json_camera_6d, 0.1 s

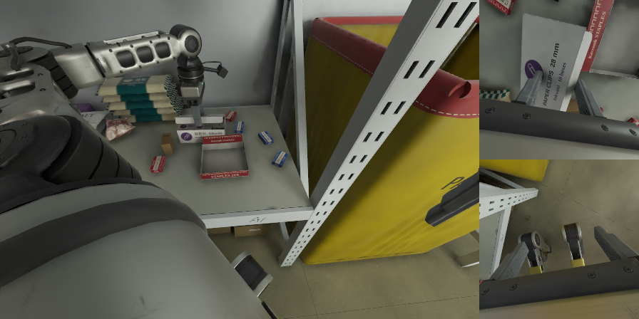R 271 95 176, 0 70 72, 69 52 -51, 110. L -129 -138 580, 0 70 71, 3 71 -70, 54. Base. Head 47 46. Camera 920, 0 -70 -72
{"right": {"position": [0.271, 0.095, 0.176], "rotation": [0.727, -0.492, 0.479, 0.686, 0.521, -0.507], "gripper": 0.110}, "left": {"position": [-0.129, -0.138, 0.580], "rotation": [0.999, -0.024, 0.021, 0.032, 0.714, -0.699], "gripper": 0.054}, "base": [0.000, 0.000, 0.000], "head": [0.814, 0.799]}

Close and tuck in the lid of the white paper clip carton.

{"right": {"position": [0.271, 0.095, 0.176], "rotation": [0.727, -0.492, 0.479, 0.687, 0.521, -0.507], "gripper": 0.110}, "left": {"position": [-0.129, -0.138, 0.582], "rotation": [0.999, -0.025, 0.020, 0.032, 0.738, -0.674], "gripper": 0.054}, "base": [0.000, 0.000, 0.000], "head": [0.813, 0.799]}
